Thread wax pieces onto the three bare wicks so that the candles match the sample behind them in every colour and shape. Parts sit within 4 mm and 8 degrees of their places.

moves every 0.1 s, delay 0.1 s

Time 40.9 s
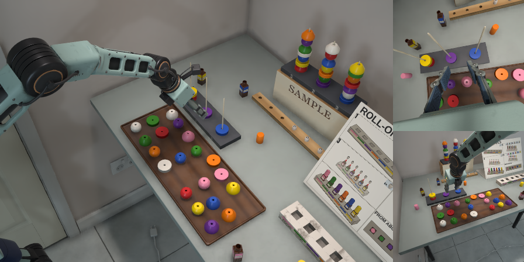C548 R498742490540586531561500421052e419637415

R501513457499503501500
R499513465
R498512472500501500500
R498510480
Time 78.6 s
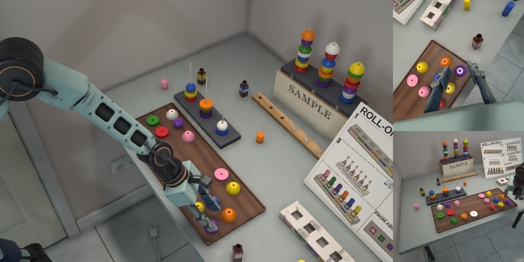C548 R508752400549587492485500401050e417625400

R501518500
R500518500
R500514500
R500509500
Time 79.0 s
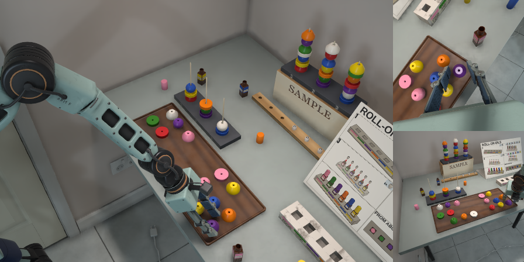C548 R508760400549587492485500401050e420629403

R500505500
hold
R500501500
hold
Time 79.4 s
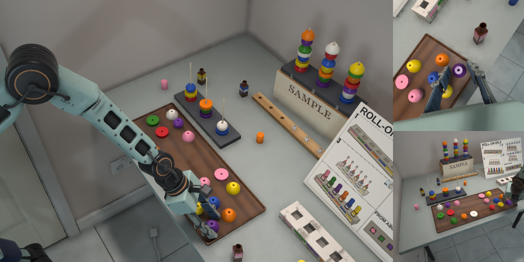C548 R509762400549587492485500401050e421632405

R500500500500500500486
hold
hold
hold
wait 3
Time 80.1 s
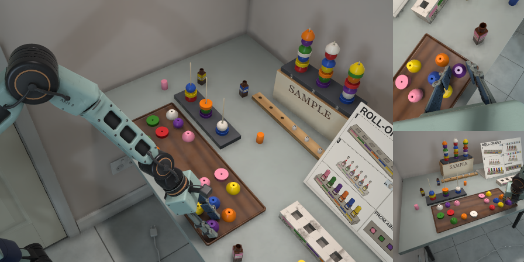C548 R509762400549587492485500401040e421632405

hold
R500496500
R500487500
R500479502
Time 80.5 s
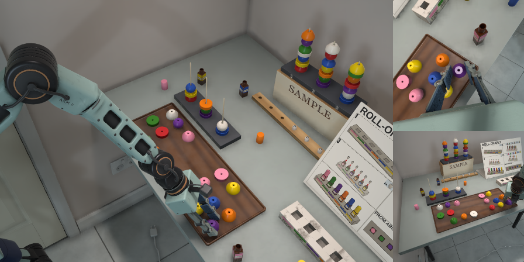C548 R509760400549587492485500401038e421631405

R501474505
R502472515500498500500
R504471530500496500500
R506473541500494500500
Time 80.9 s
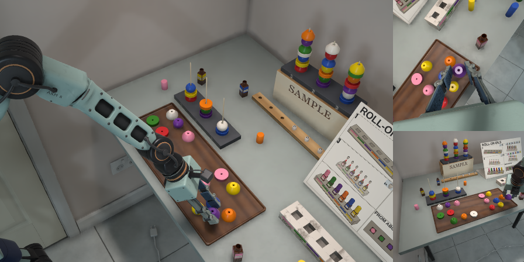C548 R509749405550587493487500401038e416624401

R506476546500491500500
R506478549501488500500e500496493
R506479549501485500500
R507479548500483500500
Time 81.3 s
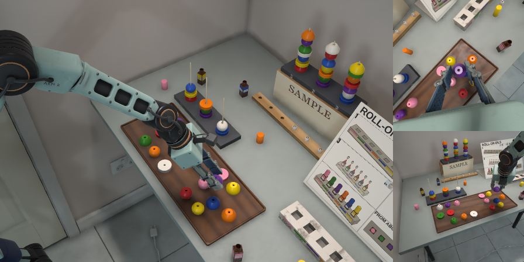C548 R512737428550587503506500400038e414621399

R506480549500483500500
R506480550501482500500
R506481549501482500500
R506480548501483500500
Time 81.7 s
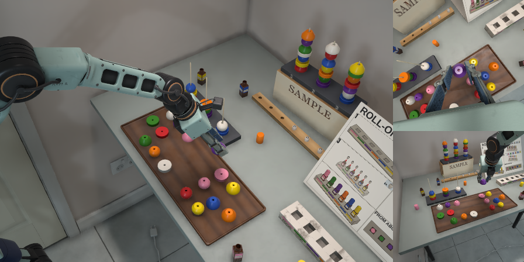C548 R514729447548587514529500404038e417623397

R505480549500484500500
R506480548500487500500
R506480549501489500500
R505482544501492499500
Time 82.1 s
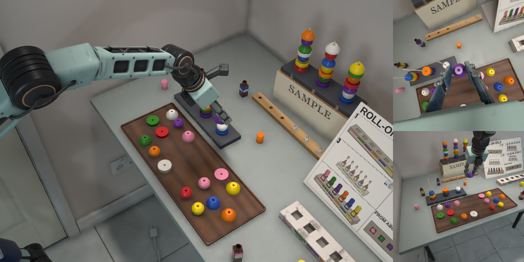C548 R517719469543587524549500413038e421629399

R504485537501495499500
R503488529
R503492521
R502494515
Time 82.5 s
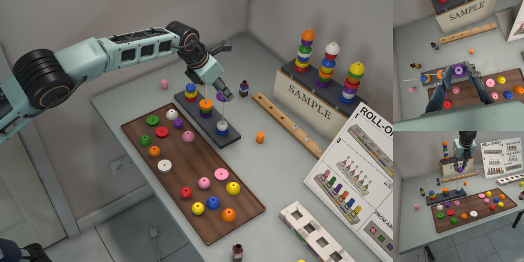C548 R518713484541587527555500416038e424637407

R502496509
R501497505
hold
R500500501
